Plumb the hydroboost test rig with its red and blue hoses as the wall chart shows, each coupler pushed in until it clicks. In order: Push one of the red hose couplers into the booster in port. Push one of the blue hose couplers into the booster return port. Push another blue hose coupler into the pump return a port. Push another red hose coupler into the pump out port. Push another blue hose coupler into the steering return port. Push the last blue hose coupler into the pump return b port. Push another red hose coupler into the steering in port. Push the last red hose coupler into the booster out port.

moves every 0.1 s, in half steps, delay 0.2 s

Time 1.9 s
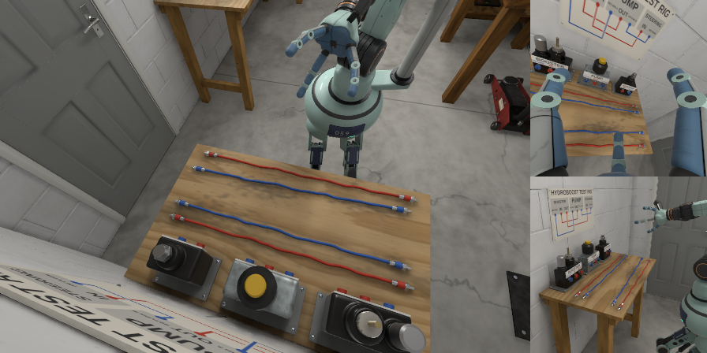C559 R520587361450532419415502553142t500418647i571541647m429541647e608552476

hold
B501498497
B502492489
B504484479
B507477469
B508473462
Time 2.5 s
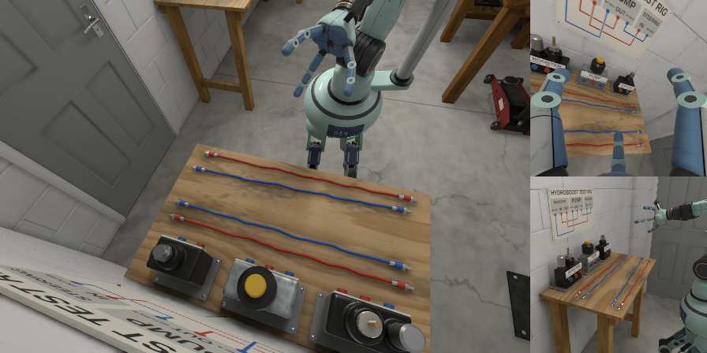C559 R517587362449532420416502555142t500418647i571541647m429541647e607552475

B508469458
B509468456
B509469457
B508472462
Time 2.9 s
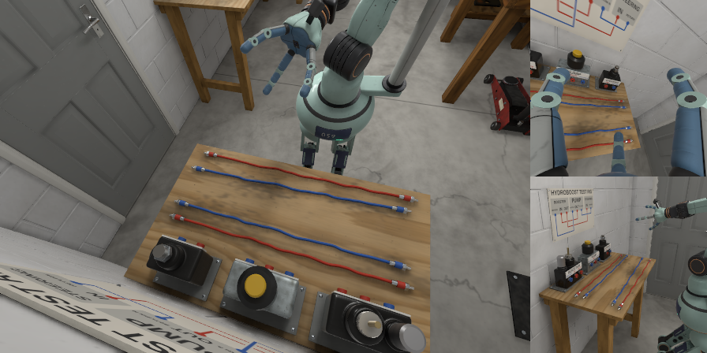C559 R495587366440532427423502564142t500418647i571541647m429541647e599552468

B506478469
B504484478
B502491488
hold
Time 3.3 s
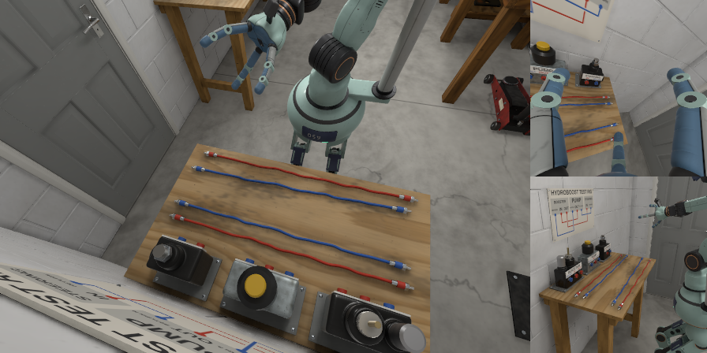C559 R475588372432532434431502572142t500418647i571541647m429541647e590552462

hold
hold
hold
hold
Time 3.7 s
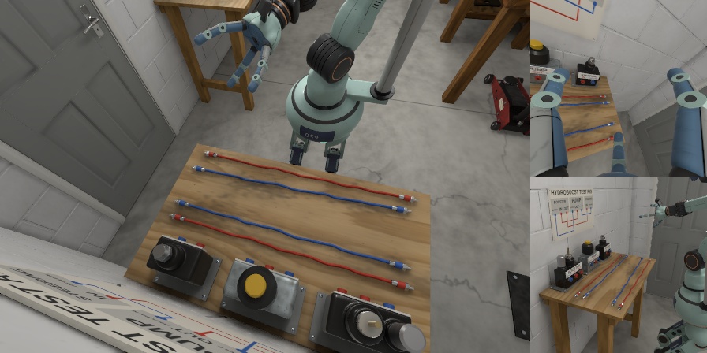C559 R474587374431532435432502573142t500418647i571541647m429541647e588552461

hold
hold
R500498500
R500488500e500490500
R500470500e500474500
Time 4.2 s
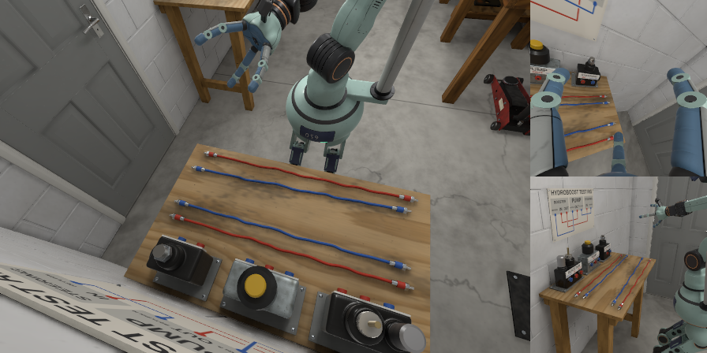C559 R474587373431532435432502573142t500418647i571541647m429541647e589552461

R500454497e500462503
R500450497500500500500e500460503
R500450500e502460501
R500460500e499460502
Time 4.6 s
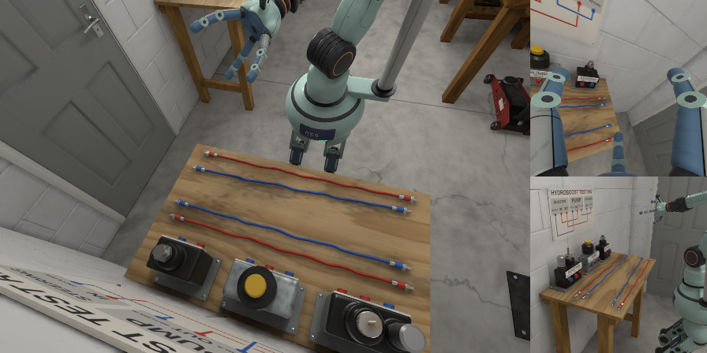C559 R474580373431532435432502573142t500418647i571541647m429541647e589547461

R500478500e496464502
R500496500
hold
hold
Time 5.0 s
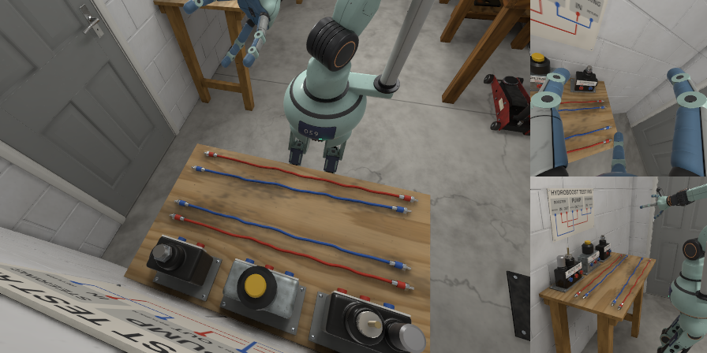C559 R474572373431531435432503573142t500418647i571541647m429541647e589539461

hold
hold
Rt500506500i495497500m505497500
Rt500515504i484491504m516491504
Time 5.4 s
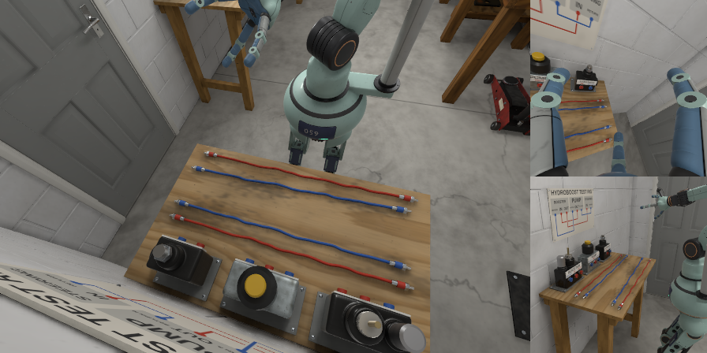C559 R474573374431532435432503573142t500418647i571541647m429541647e589538461

R500500503t500527506i471483506m529483506
Rt500528504i471483504m529483504
R500500500t500521501i472484501m528484501
Rt500513499i474485499m526485499
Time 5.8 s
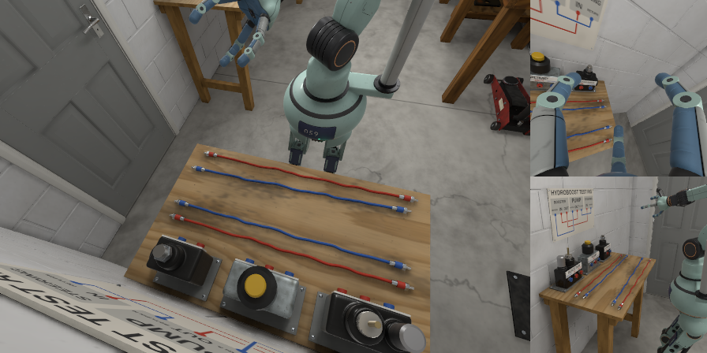C559 R474573374431532435432502573106t500437651i552530651m448530651e589538461

Rt500512497i478487497m522487497
Rt500513495i479488496m521488496
Ri482490496m518490496
Ri487493497m513493497
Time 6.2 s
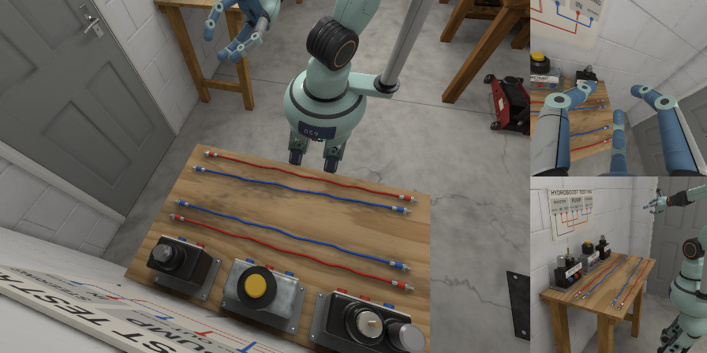C559 R474573374431532435432502573046t500458650i522513651m478513651e589538461

hold
hold
hold
R500504497503500500500
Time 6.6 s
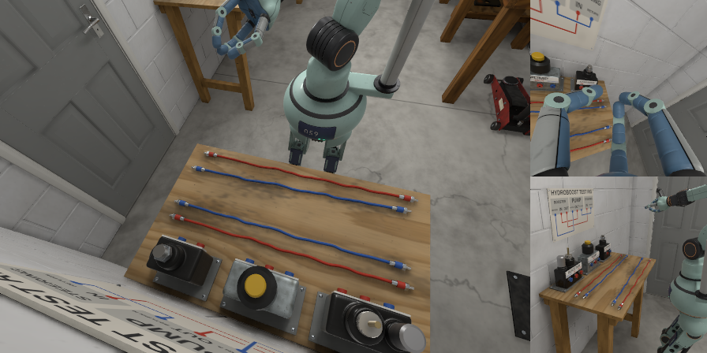C559 R474573374431532435432502573019t500466647i508505647m492505647e589538461

R497514488506498499500
R496528475511494498500
R496544462518490499500
R500558450524486498500
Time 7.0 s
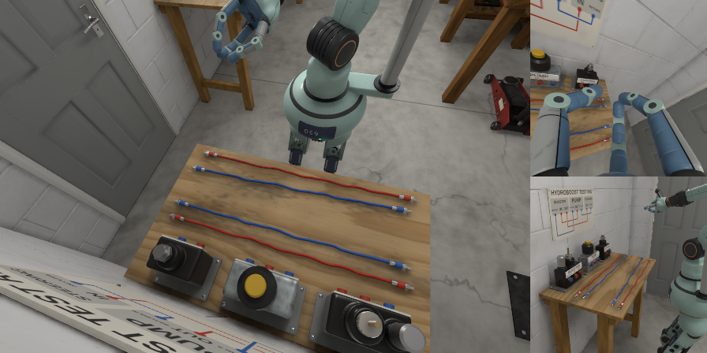C559 R473575372432534435431500572018t500466646i507504647m493504647e587537462

R505570436528480499500
R513580425532476504500
R524586413534472508500
R539590404534466511500
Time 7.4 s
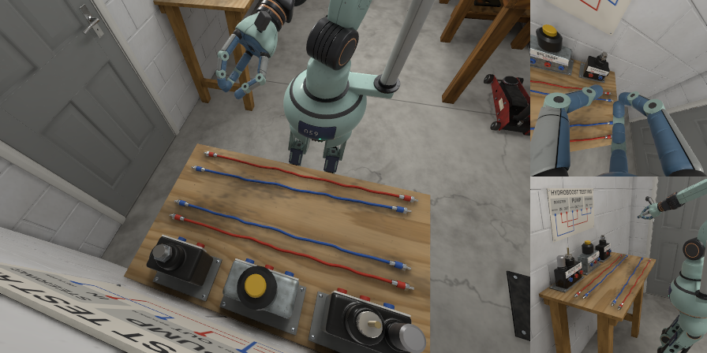C559 R474589360440547435422487562018t500466646i507504647m493504647e572530459

R557596396533460512500
R575596396528456516500
R592594396526452519500
R608592401521450518500
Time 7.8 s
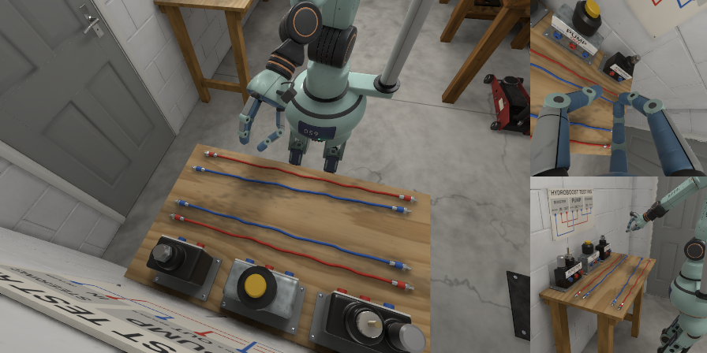C559 R484611338453559435412467534018t500466646i507504647m493504647e550524444

R620590412518448516500
R626584427514450515500
R623574442509454512500
R615566456506458509500
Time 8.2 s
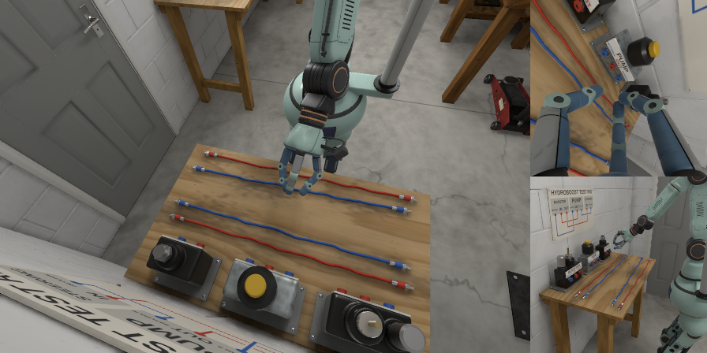C559 R509632318469565430413452494018t500466646i507504647m493504647e539525420

R599554471504464508500
R575540483504472505500
R549526491502482501500
R522512497500492500500
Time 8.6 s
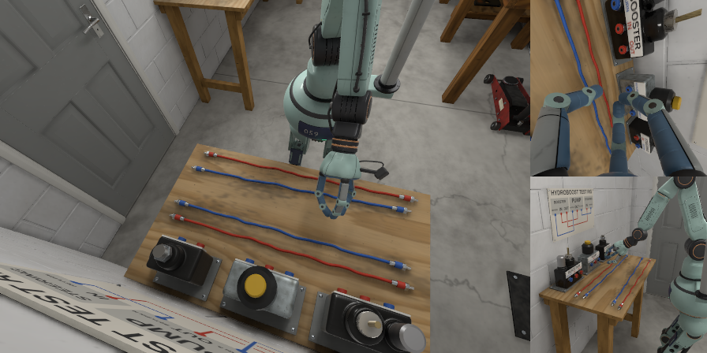C559 R533646310484566427423446467018t500466646i507504647m493504647e541530402

R506502499
hold
hold
R512504484501494496500
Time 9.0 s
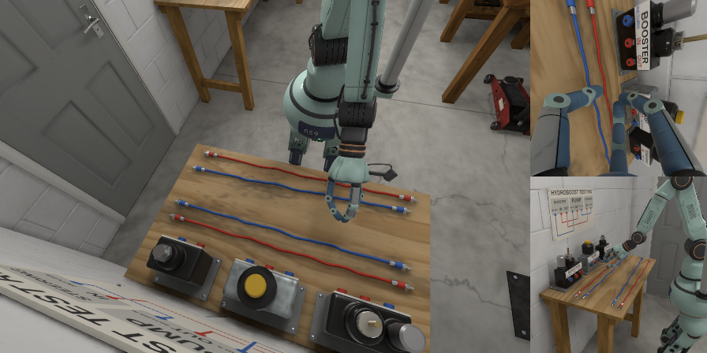C559 R537648309488567426425445463018t500466646i507504647m493504647e542531399

R526510465503488492500
R533514452505480486500
R535514449506474482500
R534516453506470482500
